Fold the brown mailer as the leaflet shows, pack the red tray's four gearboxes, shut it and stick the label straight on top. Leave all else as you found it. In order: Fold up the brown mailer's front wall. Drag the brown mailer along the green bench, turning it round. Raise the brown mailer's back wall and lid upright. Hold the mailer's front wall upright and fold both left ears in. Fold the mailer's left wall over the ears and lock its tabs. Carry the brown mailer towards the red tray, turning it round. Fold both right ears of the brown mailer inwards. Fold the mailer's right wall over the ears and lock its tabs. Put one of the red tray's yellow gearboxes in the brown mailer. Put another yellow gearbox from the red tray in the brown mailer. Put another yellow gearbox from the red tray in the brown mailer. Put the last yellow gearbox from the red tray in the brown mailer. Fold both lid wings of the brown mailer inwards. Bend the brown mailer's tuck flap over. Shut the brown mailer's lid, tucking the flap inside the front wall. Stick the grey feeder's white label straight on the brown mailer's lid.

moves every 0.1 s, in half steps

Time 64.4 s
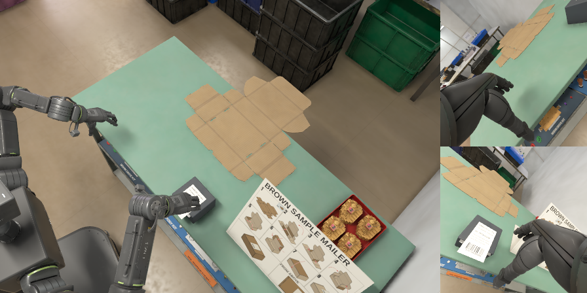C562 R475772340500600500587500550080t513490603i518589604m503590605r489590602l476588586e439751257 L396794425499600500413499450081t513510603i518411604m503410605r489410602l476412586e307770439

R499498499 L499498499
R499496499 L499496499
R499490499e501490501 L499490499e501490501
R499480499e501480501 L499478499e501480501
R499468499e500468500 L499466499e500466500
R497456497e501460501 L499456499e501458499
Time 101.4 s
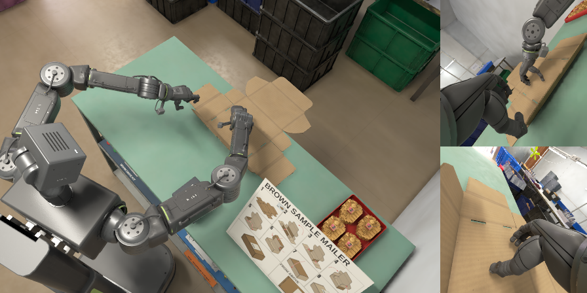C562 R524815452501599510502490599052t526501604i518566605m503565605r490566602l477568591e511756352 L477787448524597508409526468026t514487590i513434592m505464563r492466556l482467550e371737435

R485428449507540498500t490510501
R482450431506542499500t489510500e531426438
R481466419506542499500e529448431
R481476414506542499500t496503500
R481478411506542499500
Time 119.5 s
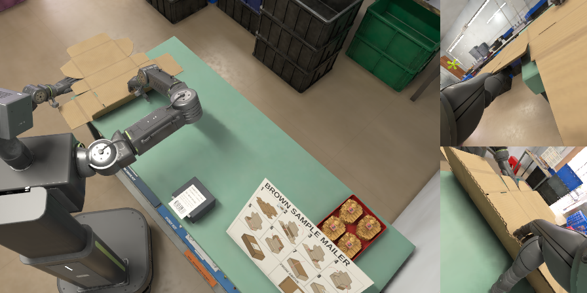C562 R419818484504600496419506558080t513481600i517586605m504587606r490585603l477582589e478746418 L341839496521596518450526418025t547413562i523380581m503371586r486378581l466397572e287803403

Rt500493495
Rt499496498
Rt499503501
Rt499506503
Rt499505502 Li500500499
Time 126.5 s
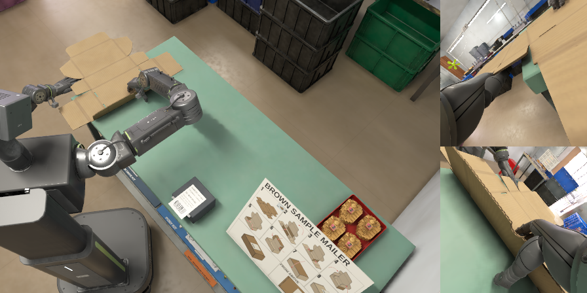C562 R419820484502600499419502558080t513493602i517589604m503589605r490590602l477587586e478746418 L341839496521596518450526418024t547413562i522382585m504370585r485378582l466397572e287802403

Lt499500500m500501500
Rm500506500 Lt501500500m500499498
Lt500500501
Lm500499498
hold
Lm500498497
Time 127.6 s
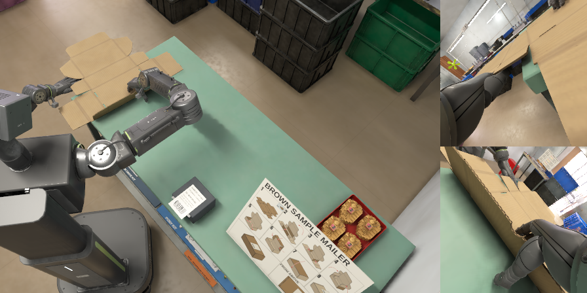C562 R419820484502600499419502558080t513493602i517589604m504590605r490590602l477587586e478746418 L341839496521596518450526418024t547413562i522381583m504371586r485378582l466397572e287802403

Li501497495m500499498
Li501497495
Rm499506500 Li500497494
Lt499500500i500497494m500499498
Li500497493
Lm500499498
Li501497493m500498497
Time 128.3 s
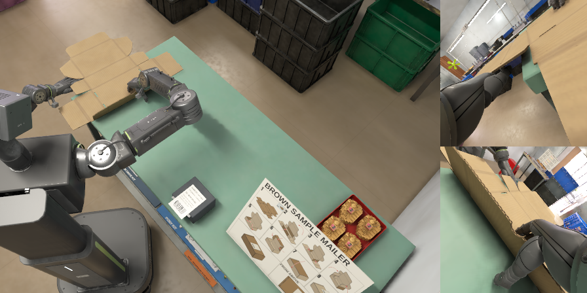C562 R419820484502600499419502558080t513493602i517589604m503590605r490590602l477587586e478746418 L341839496521596518450526418025t546413562i523378578m504373588r485378582l466397572e287802403

Li501498494
Li500499497
Li500500499
Li500500501
hold
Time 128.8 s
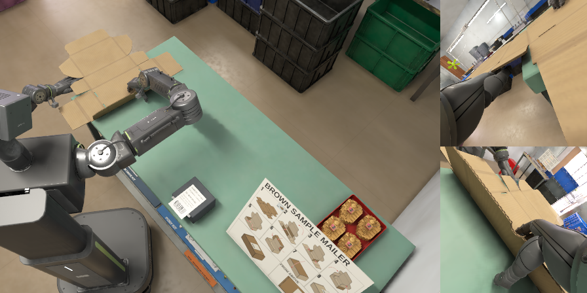C562 R419820484502600499419502558080t513493602i517589604m503590605r490590602l477587586e478746418 L341839496521596518450526418025t546413562i523377575m504373588r485378582l466397572e287802403

Li500500502
Li500500502
Li500501502
Li501501502
Li501501502
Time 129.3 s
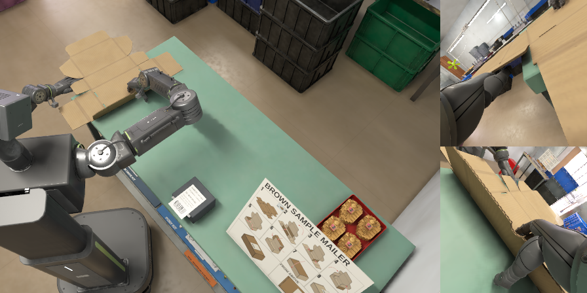C562 R419820484502600499419502558080t513493602i517589604m503590605r490590602l477587586e478746418 L341839496521596518450526418025t546413562i522378578m504373588r485378582l466397572e287802403

Li501501502
hold
Li500501502
Li500501502
Li500501502
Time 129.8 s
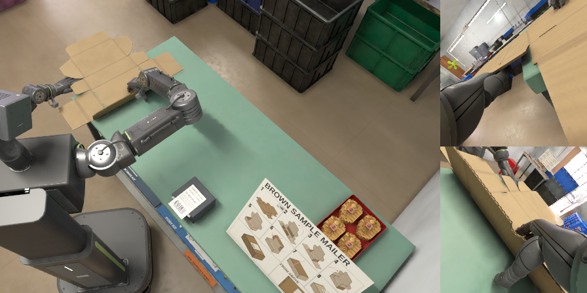C562 R419820484502600499419502558080t513493602i517589604m503590605r490590602l477587586e478746418 L341839496521596518450526417024t546413562i522379581m504373588r485378582l466397572e287802403

hold
hold
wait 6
Li501500499
hold
hold
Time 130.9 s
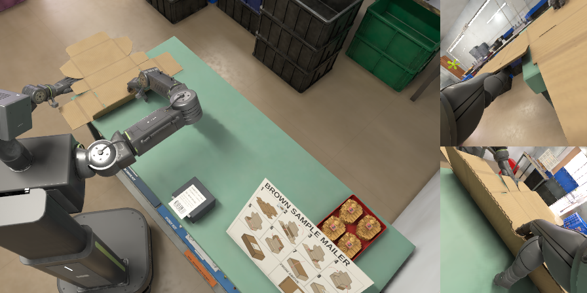C562 R419820484502600499419502558080t513493602i517589604m503590605r490590602l477587586e478746418 L341839496521596518450526417024t546413562i523380582m504373588r485378582l466397572e287802403

hold
R499518496 L499500496500498500500 B502501498
R497518495494498493500m499505501 L496500491 B504503495
R494518493494496493500 L494500485500496500500 B507505492
R494518491494494493500m499504501 L491500480500496500500 B509507489
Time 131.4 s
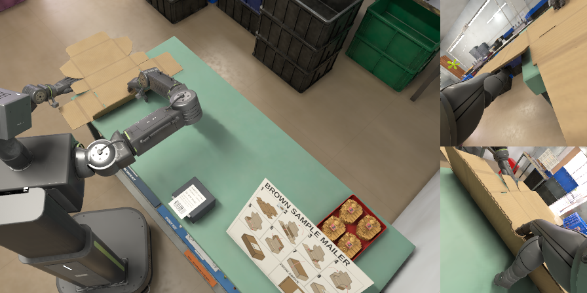C562 R419820484502600499419502558080t513493602i517589604m504590605r490590602l477587586e478746418 L341839496521596518450526417024t546413562i523380581m504373588r485378582l466397572e286803404

R493518489493494496500 L490502476500494500500 B510508487
R491518488493494496500 L488502472500494500500 B511508486
R490518486492492494500 L488500470500494500500i499500500 B512509486
R492518486494492493500 L489500468500494500500 B513509485
R492518486494492493500 L486502469500494500500 B512509485
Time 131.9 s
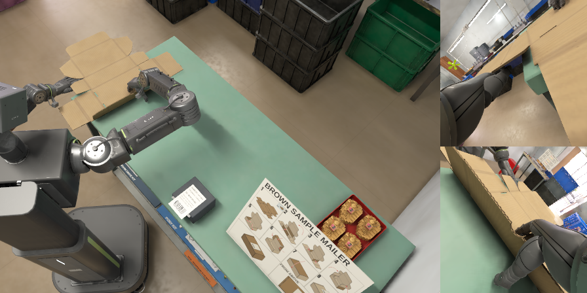C562 R419820484502600499419502558080t513493602i517589604m504590606r490590602l477587586e476747417 L341839497521596518450526418024t546413562i522380581m504373588r485378582l466397572e280806408

R492518488494494494500 L489502470498494501500 B511508486
R492518488492494494500m498505500 L489502474498494501500i500500501 B510508488
R494518489 L492500477500494500500 B509506489
R495518491492496494500 L494500483500496500500i501500501 B507505492
L496500489 B505503495
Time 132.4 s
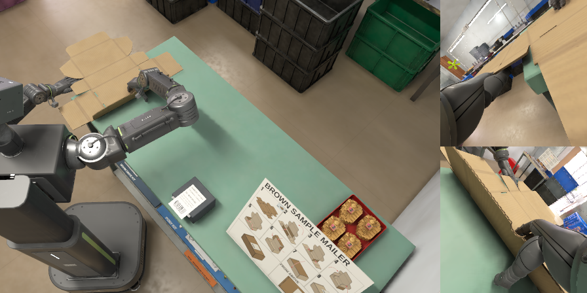C562 R419820484503600499419503558080t513493602i517589604m504590605r490590602l477587586e475747416 L341839496521596518450527418024t546413562i522380582m504372588r485378582l466397572e276809410

R499518496494498496500 Li501502502
Rm498505500 L499500498i500503503
Li500499498
Li501497496
Rm498505500 Li501498498
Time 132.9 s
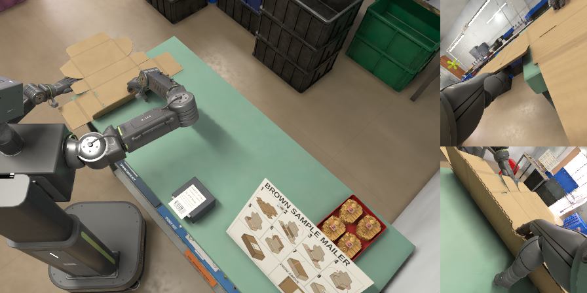C562 R419820484502600499419502558080t513493602i517589604m503589605r490590602l477587586e475747416 L341839496521596517450526417024t546413562i522381582m504372587r485378582l466397572e275809411

Li501498498
R500518500494500494500
Rm498506500 Li501498498
Li501499499
hold
Li500501501
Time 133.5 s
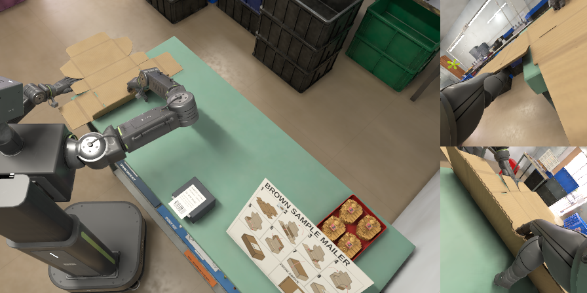C562 R419820484503600499418502558080t513493602i517589604m503589605r490590602l477587586e475747416 L341839496521596518450526417025t546413562i523378580m504372587r485378582l466397572e275809411

Li500502501
hold
R500500500500500500500 L500500500500500500500i501499498
hold
Li501498498
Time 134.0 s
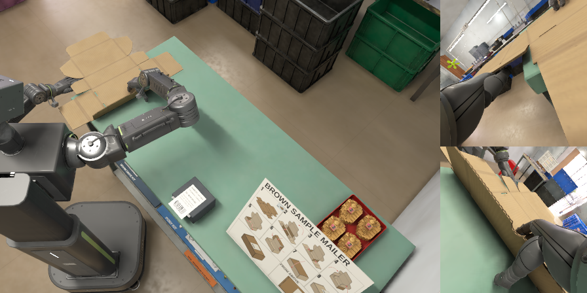C562 R419820485501600500418501558080t513493602i517589604m502595605r490590602l477587586e476747416 L341839497521596517450526417025t546413562i523379580m504372587r485378582l466397572e275809410

R497500499m501499500 L499498498
Rm501497500
Rm502496501 Lm500498498
Rm501496501 Li500500501
Rm501496501 Lm500498497
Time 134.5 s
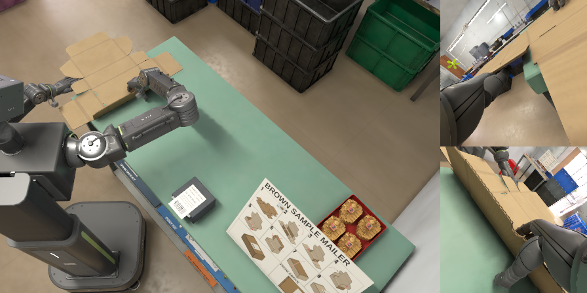C562 R419820485502600500418502558080t513493602i517589604m503593605r490590602l477587586e475747416 L341839497521596517450526417026t546413562i523378579m504370585r485378582l466397572e275809410

Li500502502m500500499
Rm501495500 Lm500499499
Lm500501501
hold
Rm500497501
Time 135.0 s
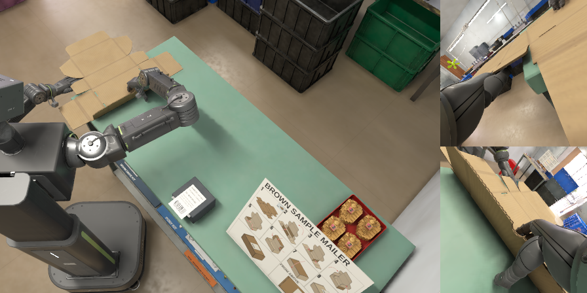C562 R419820485502600500418502558080t513493602i517589604m503590605r490590602l477587586e475747416 L341839497521596517450526417024t546413562i522380582m504372586r485378582l466397572e275809410

hold
hold
Li500500501m500499499
hold
Li501500500
Li501499499
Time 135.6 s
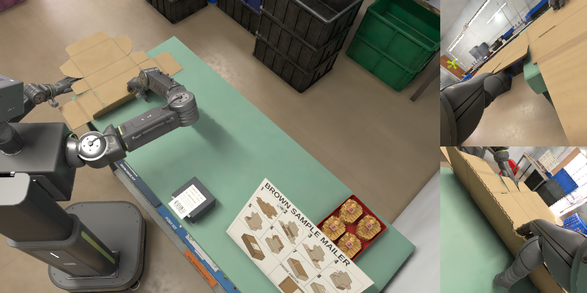C562 R419820485502600500418502558080t513493602i517589604m503590605r490590602l477587586e476747416 L341839497521596517450526417024t546413562i523380583m504371586r485378582l466397572e275809410

hold
Li500499498
Li500499499
Li500499499
Li500499498m500499499
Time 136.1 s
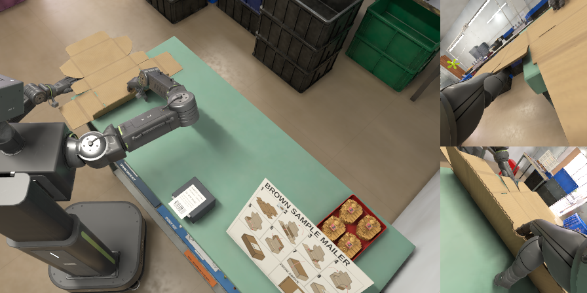C562 R419820485502600500418502558080t513493602i517589604m503590605r490590602l477587586e476747416 L341839497521596517450526417025t546413562i523378581m504371586r485378582l466397572e275809410

Li500502501
Rt501501500 Li499503502
Li500499498m500500499
Lt502501500
Lt500500501i500497496m500501500
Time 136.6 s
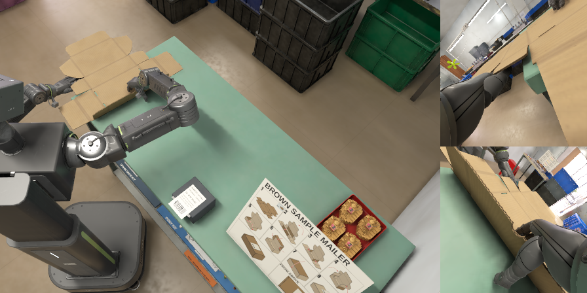C562 R419820485502600500418502558080t514494602i517589604m503590605r490590602l477587586e475747416 L341839497521596517450526417024t547413562i522382584m504371585r485378582l466397572e275809410

Lt502501500
Lm500499500
Lt499499500
Rm500498501 Lt499499500
Rt499500500 Li501498497m500501501
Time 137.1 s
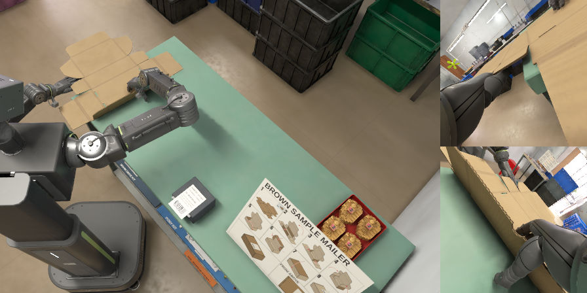C562 R419820485502600500418502558080t514494602i517589604m503590605r490590602l477587586e476747416 L341839497521596517450526417024t547413562i522382584m504370585r485378582l466397572e275809410

Li501497496
Lm500501501
Li501497495m500499499
hold
Li501497495m500500499
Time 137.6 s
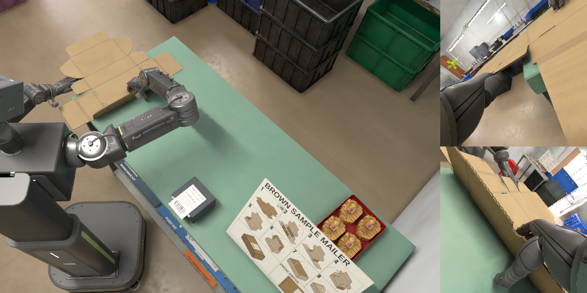C562 R419820485502600500418502558080t513493602i517589604m503589606r490590602l477587586e476747416 L341839497521596517450526417024t547413562i523381583m504371585r485378582l466397572e275809410

Li500498495m500500499
Rm500498500 Li500498495m500499499
Rt501500500 Li500500498m500499499
Li501497495
Li500499499m500501501
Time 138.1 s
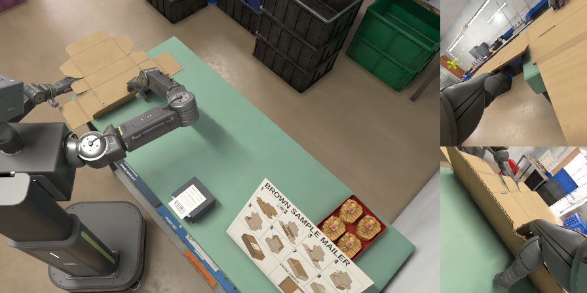C562 R419820485502600500418502558080t514493602i517589604m503590605r490590602l477587586e476747416 L341839497521596517450526417026t547413562i523378578m504371585r485378582l466397572e275809410

hold
hold
L498502535498514501500i500501501
L496508572498526501500i500501501
L495510604499534503500i500501502
Rt499498501 L491504605499534503500i500500501
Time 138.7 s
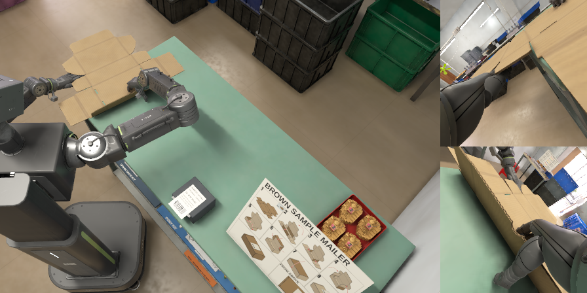C562 R419820485502600500418502558080t514493602i517589604m503589605r490590602l477587586e475747416 L341840504522596514442525422025t547413562i523379579m504371586r485378582l466397572e277803420

Rt499497501 L489468581496524506500i500500502
Rt499497501m501498501 L490428548492514507500i500501502
L495394517489506510500i500501501
L504380499486502509500
L512390485486500507500
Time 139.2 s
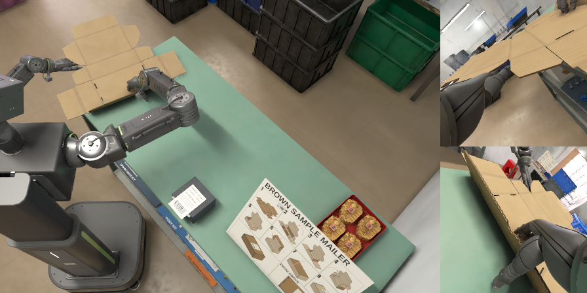C562 R419819485501600501419501558080t513489603i517589604m501592604r490590602l477587586e476747416 L340827516518598505430516430024t547413562i523380582m504371586r485378582l466397572e281790433

Rm503494502 L518406479487500505500
Rm504493502 L521422475487502505500
L526424471487502505500
R501514496m505493503 L533418462483502506500
L536420457482502504500e499450526
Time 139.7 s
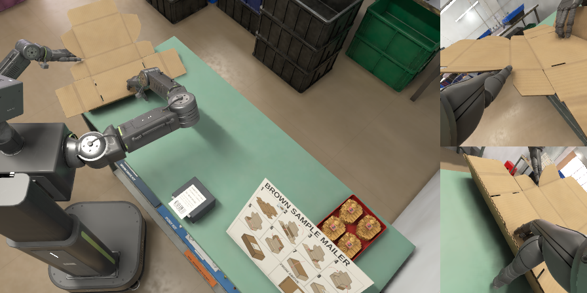C562 R419818485500600503419499558080t513489603i517589604m501591604r490590602l477587586e476747415 L344809511514599495429506429024t546412562i521381583m504371586r485378582l466397572e281783437

Rm506493504 L515468482492502503500i502499499e494468513
Rm506492504 L491526516506500498500
L472566535513500495500i503498498
L471576536515498495500i503498498
Rm504491503 L474572529515498495500i502498498
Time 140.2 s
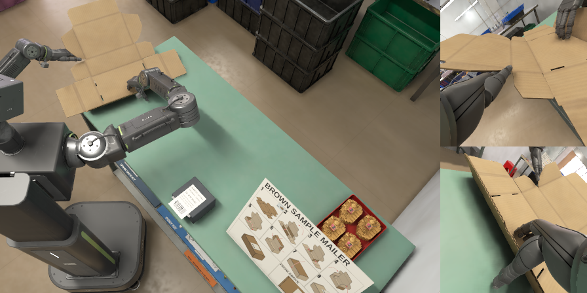C562 R419819485500600502419499558080t513489603i517589604m504591605r490590602l477587586e476747415 L343812513515599496429508430025t547413562i523380581m504371586r485378582l466397572e280782437

R501510496 L477572523515498495500
R503502503m503492502 L481574518516500496500i501498498
R505492515 L485572512514498497500i501498498
R506482523m501493501 L491552505
R513476531497502499500m499498499
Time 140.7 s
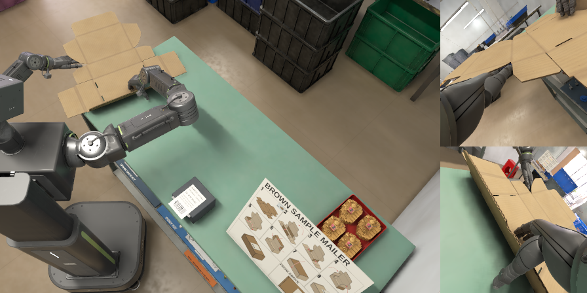C562 R420818487502600500418502558080t513489603i518589604m507584608r490590602l477587586e475747417 L340827517518598505431516430026t547413562i524377579m504371586r485378582l466397572e280789434

R538480546497514499500m497504498 L497506499502500499500i500500499
R567488561497526499500m498506498 Li499500500
R590494572497536497500m498505499 Li499501501
R598496577499540496500 Li499502502
R600496577499542498500e477502530
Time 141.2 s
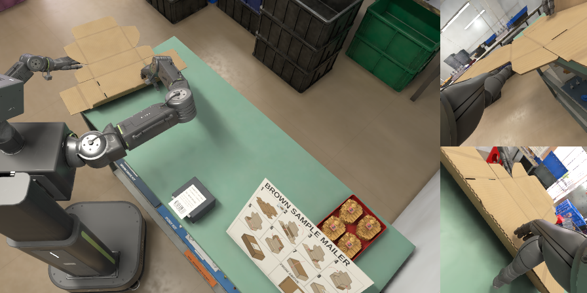C562 R434816500502600496430504572080t513490603i517589604m504589606r490590602l477587586e473747420 L340828517518598506431517430025t547413562i523379580m504371586r485378582l466397572e281789433

R598496577499542498500 Li499501502
R597500580499542498500 Li499501502
R589506576499540496500 Li500501501
R562518554501528496500 Li500502501
R531526527
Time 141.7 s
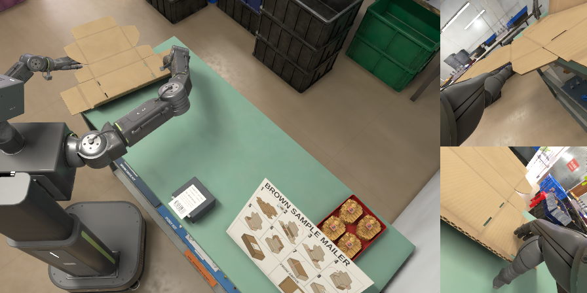C562 R453817517501600494454506588080t513490603i517589604m504589606r490590602l477587586e466750429 L340828517518598505431517430024t547413562i522381583m504371586r485378582l466397572e280790433

R509520507 Li500499499
Li500498498
R499502496
R499502498500500500500m499501500
hold
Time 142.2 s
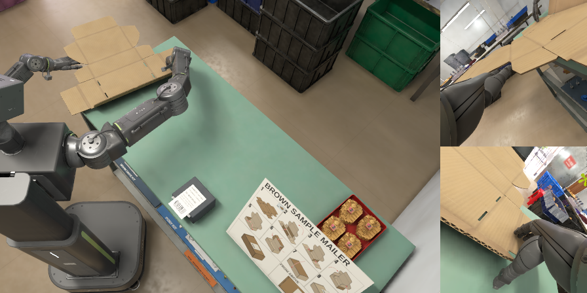C562 R455819518502600495455506589080t512489603i517589604m504589605r490590602l477587586e465752429 L339828517518598505431517430025t547413562i522380582m504371586r485378582l466397572e281790433

Li501500500
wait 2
Rm499501500
hold
L499498496
Rm498501500
Rt501500500
hold
